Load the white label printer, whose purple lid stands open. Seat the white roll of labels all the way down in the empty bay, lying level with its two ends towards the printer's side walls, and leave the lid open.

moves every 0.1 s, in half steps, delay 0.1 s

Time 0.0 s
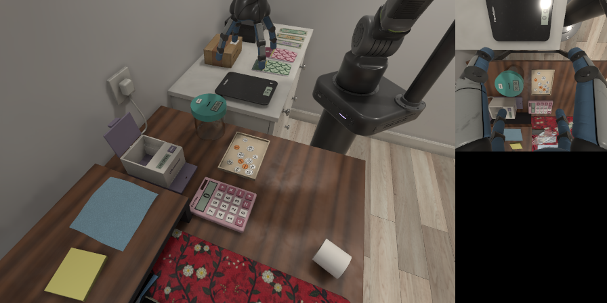C549 R513579415500600500541500409150t500414647i586500647m500586647r414500647e603517395

hold
R502500495500498500500t500506500i494500500m500494500r506500500
R504502490502494499500t500512500i489500500m500489500r511500500
R507504475504486500500t500511500i489500500m500489500r511500500
R512506460506478500500t500502500i499500500m500499500r501500500
R519506442509468501500i501500500m500501500r499500500
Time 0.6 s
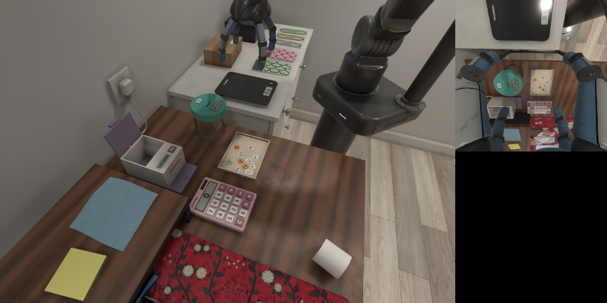C549 R514579413500600501543501410135t500425647i576500647m500576647r424500647e603517394

R524508427511458500500t500499500i497500500m500497500r503500500
R528510417513452499500t500502500i496500500m500496500r504500500
R528510411513450499500t500505499
R529510408513448499500t500502500
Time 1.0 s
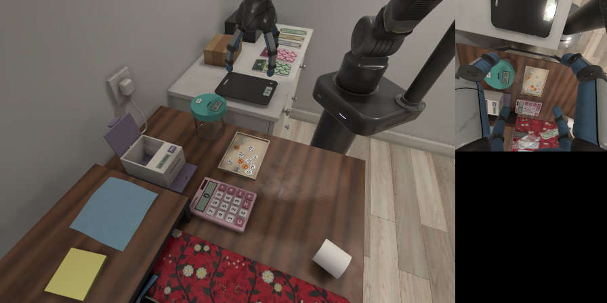C549 R517580403499600506560505420133t500424647i574500647m500574647r426500647e609518392

R529510408513448501500e538528467
R530510410515448500500t500499500i501500500m500501500r499500500
R530512410515450500500i499500500m500499500r501500500
R530510410513450501500t500502500
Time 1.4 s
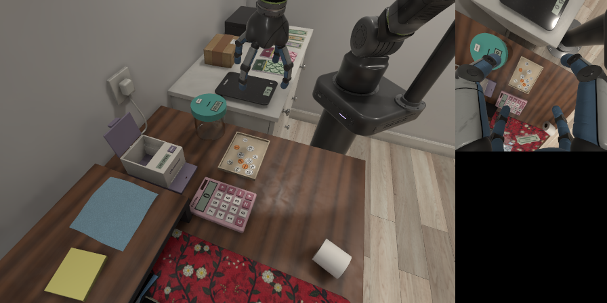C549 R521582389497599513580511441131t500426647i573500647m500573647r427500647e615521387

R530512410512448504500t500501500i499500500m500499500r501500500e541528474
R530510410511448506500t500501500e547532472
R532512409510448509500t500501500e548532476
R532510409510450509500
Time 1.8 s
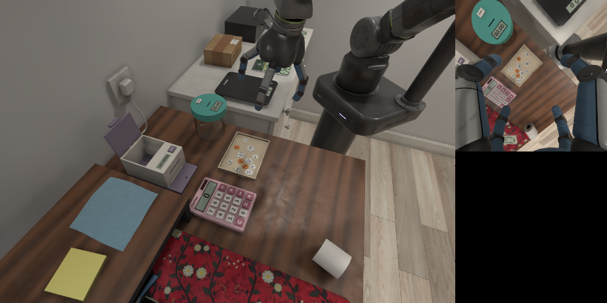C549 R526583375491598519593516466129t500427647i573500647m500573647r427500647e621525383

R532512411510450509500
R530510410510448509500i499500500m500499500r501500500e541524485
R530510412510448509500e542534481
R530510412510448509500t500501500
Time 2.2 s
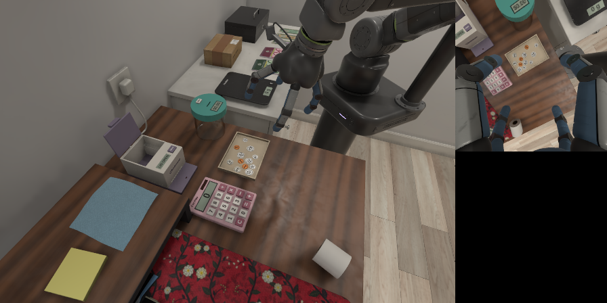C549 R530585361480596521598521494128t500428647i572500647m500572647r428500647e628529381

R530510412510448509500
R532512411508448510500
R530512412506450510500t500499500
R532512411505450513500
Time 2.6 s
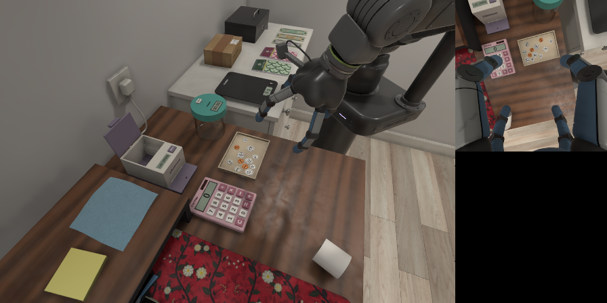C549 R535586347470594519594525522127t500429647i572500647m500572647r428500647e634534378

R530512412504450514500
R532510411502448514500
R530510412501448513500e527502508
R531512413501448513500e528508504
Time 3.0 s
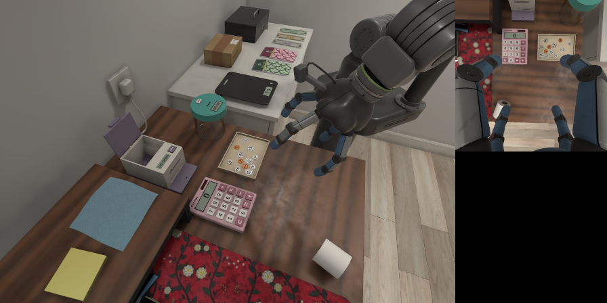C549 R539588333460591512582531548128t500428647i572500647m500572647r428500647e639536378

R531512413504448514500
R531512413502448514500
R530510412502448514500e512494508
R529510414499450513500e504482514
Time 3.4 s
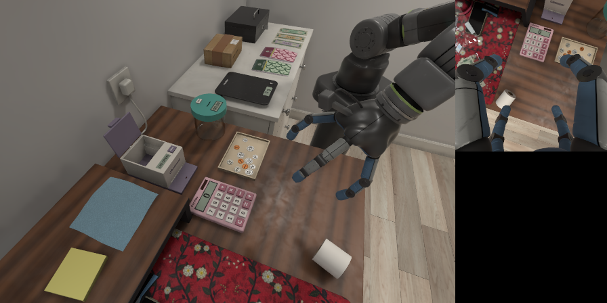C549 R544590319452587500563535569128t500428647i572500647m500572647r428500647e643538379

R529510414496450512500e495472519
R529514414495448513500e496476517
R529518414495448513500e496482512
R527528419493448514500e499490507
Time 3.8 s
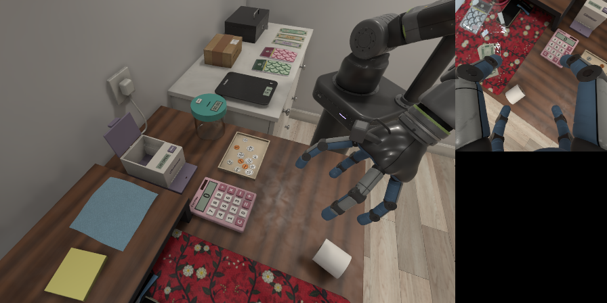C549 R548592305447584486540539583128t500428647i572500647m500572647r428500647e644535381

R525540425492448512500e502500499
R521556437492448512500e499502498
R516572450492448512500e489492500
R510576466494452511500e473478507
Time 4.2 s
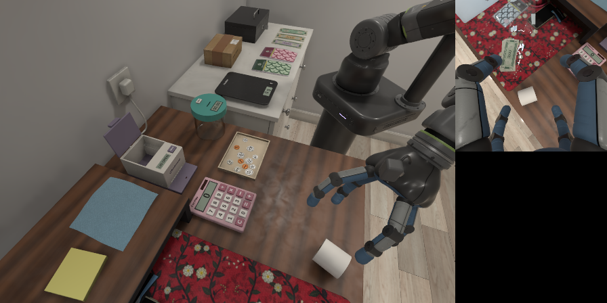C549 R553597292449579468512544589128t500428647i572500647m500572647r428500647e644534381

R505576481494456511500
R504566490495466509500
R503554497496478506500
R502538499
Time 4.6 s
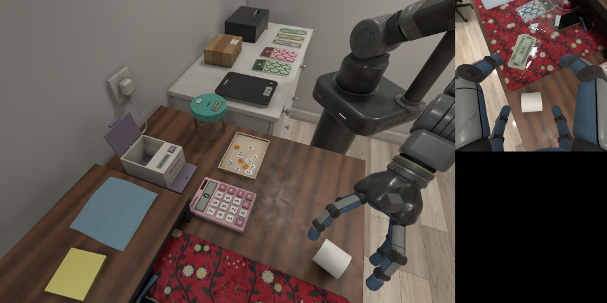C549 R554609287454575453487547588128t500428647i572500647m500572647r428500647e639531382

hold
R500510500500498500500
R500502500
hold
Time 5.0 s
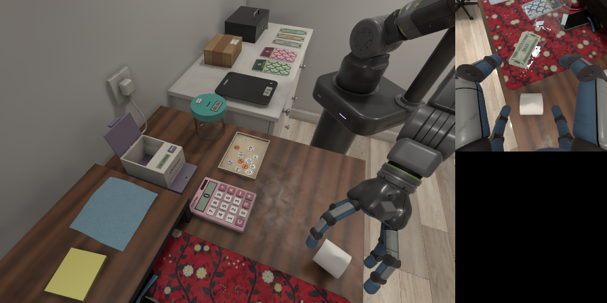C549 R554613287455574450482547586128t500428647i572500647m500572647r428500647e636530382

hold
R500502500t500501500i501500500m500501500r499500500
R500510500t500505500i495500500m500495500r505500500
R500522500i491500500m500491500r509500500
R498542501
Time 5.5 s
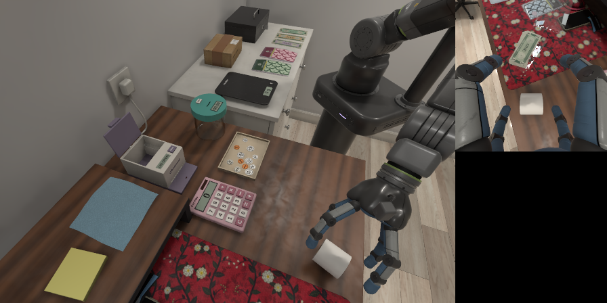C549 R554614287455574450482547586126t500429647i572500647m500571647r428500647e636529382

R498558501499498498500t500502500i496500500m500496500r504500500
R498562501i498500500m500498500r502500500
R498554501t500502500
R500536500500500500500t500503500
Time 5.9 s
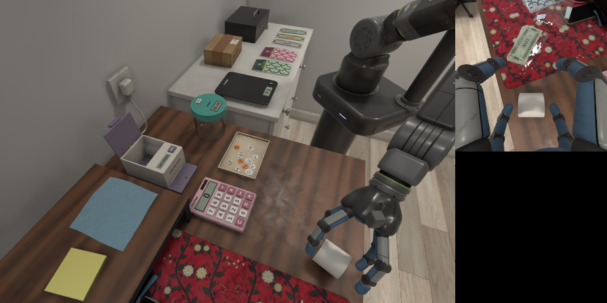C549 R554621287456574450482547586115t500433647i564500647m500564647r436500647e633531380

Rt500501500i499500500m500499500r501500500
Rt500501500i498500500m500498500r502500500
Rt500501500i499500500m500499500r501500500
Rt500502500
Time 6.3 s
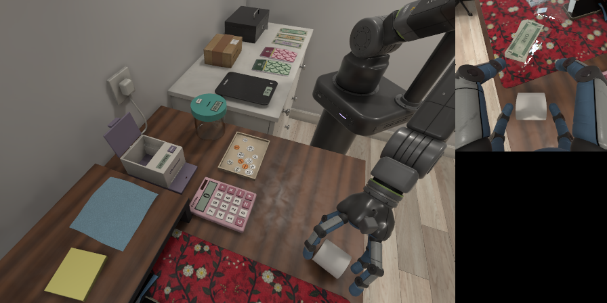C549 R554626287456574450482547586112t500435647i563500647m500563647r437500647e632532379

Rt500502500
Rt500503500i497500500m500497500r503500500
R500502500t500505500i496500500m500496500r504500500
R500504500t500509500i491500500m500491500r509500500
Rt500510500i489500500m500489500r511500500
Rt500508500i489500500m500489500r511500500
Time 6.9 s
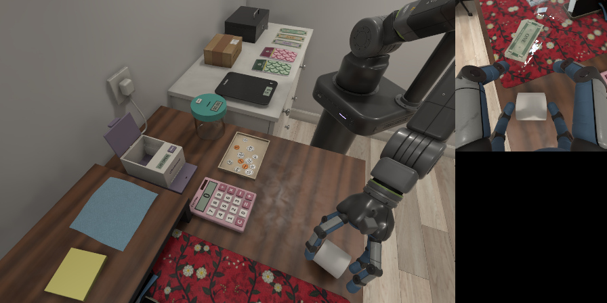C549 R554626287456574450482547586097t500443647i557500647m500557647r443500647e632532379

Rt500506500i488500500m500488500r512500500
Rt500508500i488500500m500501500r499500500
Rt500512500i488500500
Rt500512499i487500499
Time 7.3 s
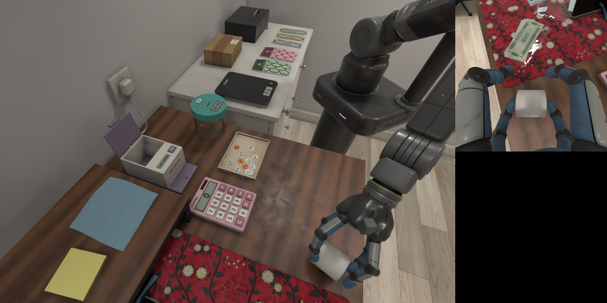C549 R554626287456574450482547586082t500453647i543500647m501551647r449499647e632533379

Rt500512500i494500500
Rt500505500i494500500
Rt500504500
Ri495500499m499495499r505500499
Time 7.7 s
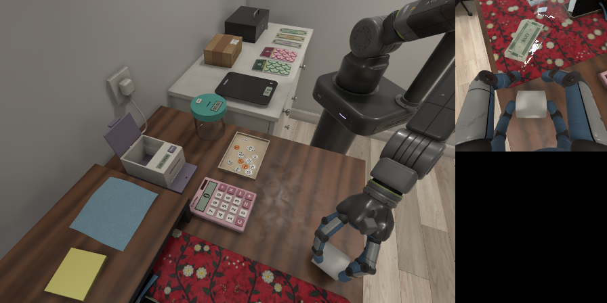C549 R554626287456574450482547586072t500465647i534500647m501553647r447500647e632533379

Rt500505498i492500497m499490498r510500498
Rt500502500i500500499m499500500r504500500
Rt500502500i497500500m499497500r503501500
Rt500504499i494500498m499492499r508502499
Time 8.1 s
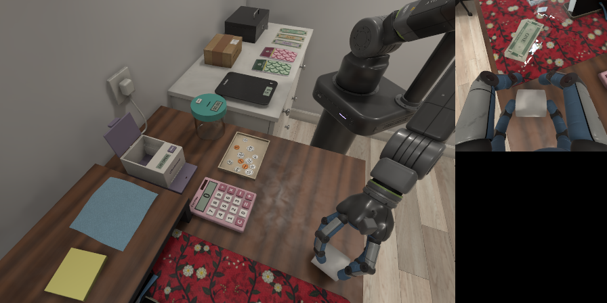C549 R554626287456574450482547586067t500469646i529500645m501551647r450498646e632533379

Ri492500498m499490499r509502499
Rt500505499i492500498m499489499r510502499
hold
R500498500
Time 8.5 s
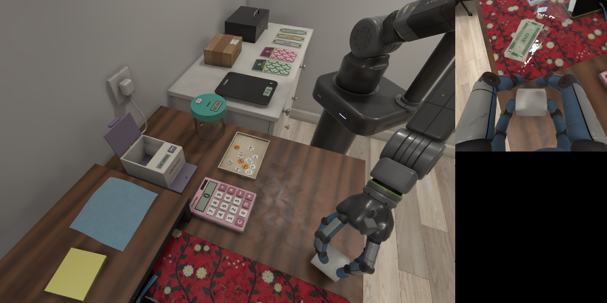C549 R554626287456574450482547586059t500473645i521500644m503548646r453497646e632533379

R500490500r508503499
R500478500
R500454500500506500500
R500428500501512502500e546502511
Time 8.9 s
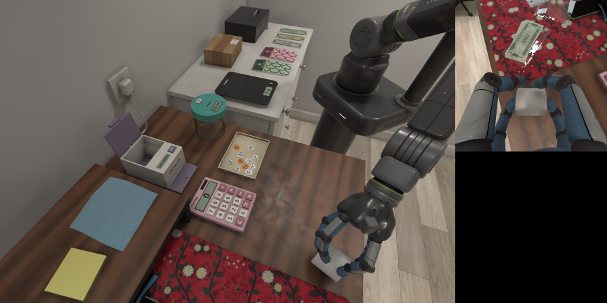C549 R554625287456574450482547586057t500474645i520500643m504547646r453496646e632532379

R500400500499518503500e564508513
R496378502499524503500e561506516
R485366511497528503500e544498518
R468368522498530505500e521486519
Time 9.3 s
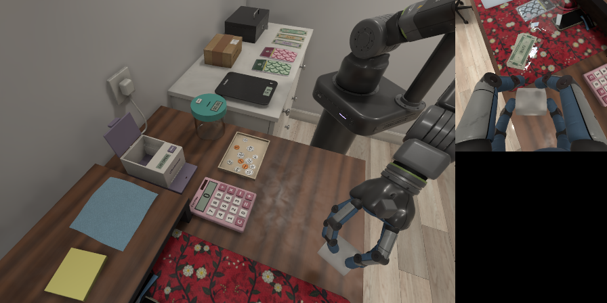C549 R553610287451574454490548587056t500474645i520500643m504547646r453496646e640533381

R441384540498532505500e511492511
R417408556498532505500e501504497
R398440568499532503500
R388464575497532503500
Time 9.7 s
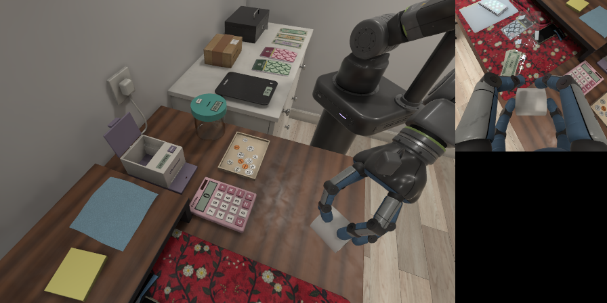C549 R544592294442572462503549587056t500474645i520500643m504547646r453496646e643532383

R381482579497532503500
R380490582498532505500
R378496583500530504500
R380498580500530504500e449514476
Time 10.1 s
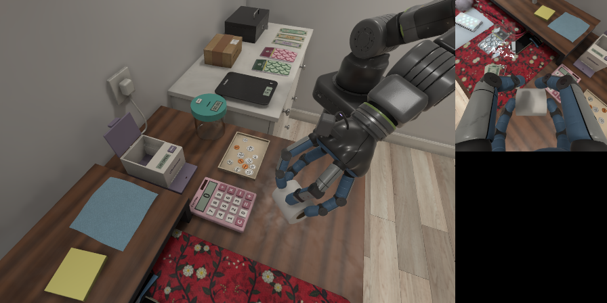C549 R526588306435570472517550585056t500474645i520500643m504547646r453496646e639534380

R378496581498530505500
R380496580498532505500
R380496580500532504500
R380496580500532504500
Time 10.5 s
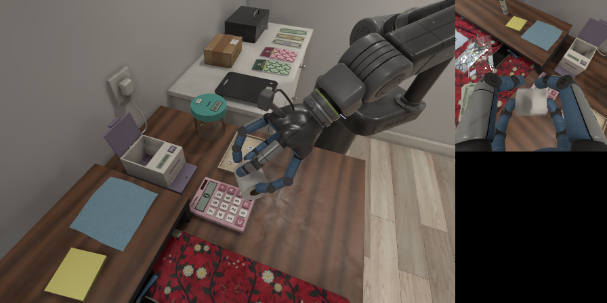C549 R506588319429568483530551580056t500474645i520500643m504547646r453496646e631536376

R378498581500530504500e421528476
R378498581500530504500e416530481
R378498581500530504500e409532484
R378498581500532504500e406538487
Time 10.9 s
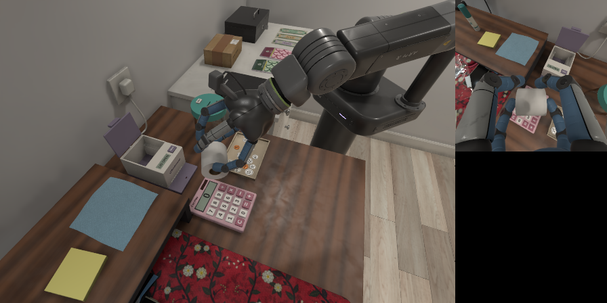C549 R487588332426567495542552574056t500474645i520500643m504547646r453496646e619541372

R378496581500532504500
R378496581500532504500
R380498580500530504500
R380504580502530504500
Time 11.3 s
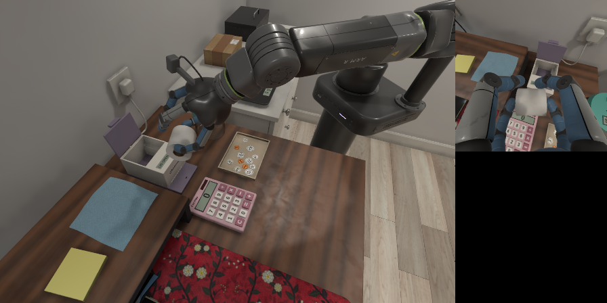C549 R468587345425565508553553566056t500474645i520500643m504547646r453496646e603547370

R380520576502530504500
R384538570500530506500
R398556557500528506500
R416566543500524504500
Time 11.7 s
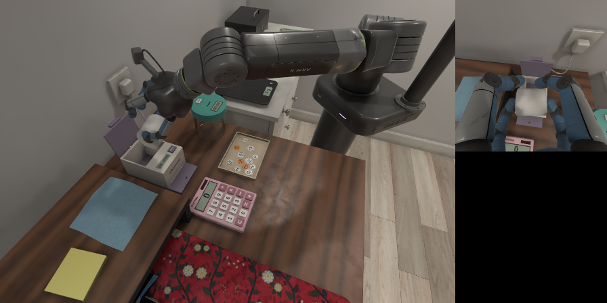C549 R449590357425563521562554557056t500474645i520500643m504547646r453496646e584556373

R441562529501518502500
R460550519e447534529
R478532509
hold
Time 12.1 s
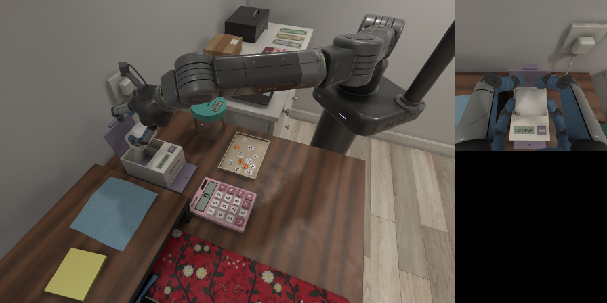C549 R439599362427563528567555551056t500474645i520500643m504547646r453496646e570566378

hold
hold
hold
R498506501
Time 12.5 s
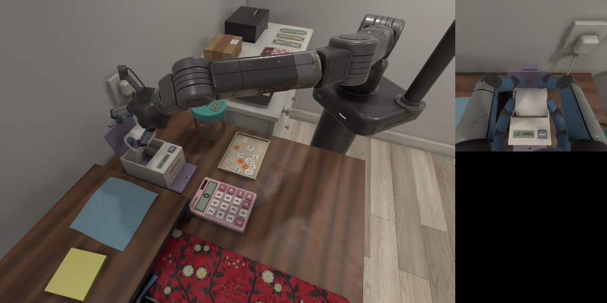C549 R438601362427562528567555550056t500474645i520500643m504547646r453496646e569567379

R497516499498498501500
R495534498
R493548499
R495558498500498500500
